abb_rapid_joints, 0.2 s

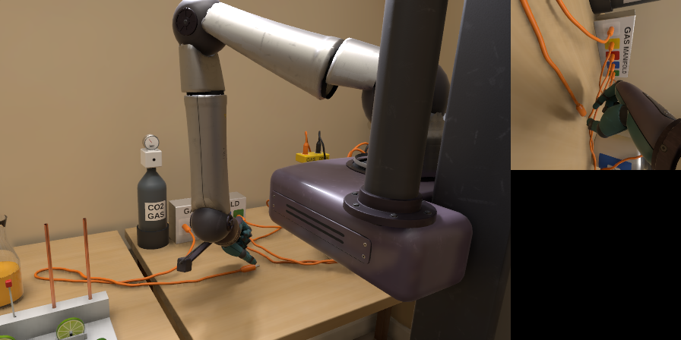R joints -34 74 1 110 79 -59 -52, 420 33 821, -5 -70 -71, 99 -10 4, 11, tips 15 29 124, 15 66 125, 6 44 74, -10 40 66, -22 39 60. Torso joints 813. Base. Camera -303 462 1253, 83 -50 -25, -51 -86 4
MoveAbsJ [-33.9,74.0,1.0,110.4,79.4,-58.7,-52.0], vmax, fine, tool0;
g_MoveTo 11.0;
Set_thumb [14.8,28.6,124.0];
Set_index [15.0,65.5,125.1];
Set_middle [6.4,43.6,73.8];
Set_ring [-9.9,40.2,65.7];
Set_little [-21.6,38.8,59.5];
Set_torso [812.8];
Set_base [0.0,0.0,0.0];

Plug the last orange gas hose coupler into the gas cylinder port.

MoveAbsJ [-33.6,76.4,0.8,108.2,79.2,-58.4,-52.4], vmax, fine, tool0;
g_MoveTo 10.7;
Set_thumb [15.5,28.7,124.0];
Set_index [14.3,65.8,124.9];
Set_middle [6.3,43.8,73.9];
Set_ring [-10.0,40.5,65.2];
Set_little [-21.4,38.8,59.6];
